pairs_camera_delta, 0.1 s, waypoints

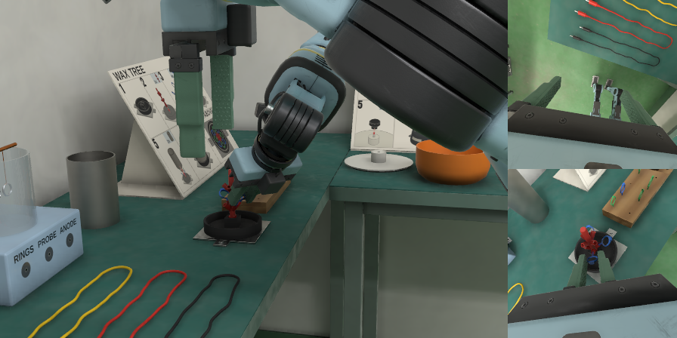R -21 47 1154, -38 55 74, 85 -11 52, 21. L -42 -37 628, 3 97 26, 17 -26 95, 110. Base. Camera 416, -2 -97 -26

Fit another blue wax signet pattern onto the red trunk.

R: position x=-4 y=+7 z=+8 rotation rx=+0.0 ry=-0.1 rz=+0.0 grip=-4 | L: position x=+0 y=+0 z=+0 | base forward=+0 left=+0 turn_left=+0.0
